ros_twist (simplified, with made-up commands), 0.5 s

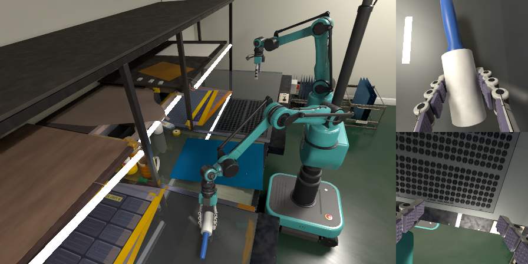R 478 -378 313, 0 0 -100, 0 -100 0, 116. L 520 777 31, -8 46 -88, 99 17 0, 49. Camera 267 1329 1013, 34 -74 -58, -93 -35 -9

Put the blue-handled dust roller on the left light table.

right_twist: {linear: {x: 0.000, y: 0.000, z: 0.000}, angular: {x: 0.00, y: 0.00, z: 0.00}}
right_gripper: {position: 0.116}
left_twist: {linear: {x: -0.001, y: -0.004, z: 0.000}, angular: {x: 0.00, y: 0.00, z: 0.00}}
left_gripper: {position: 0.044}
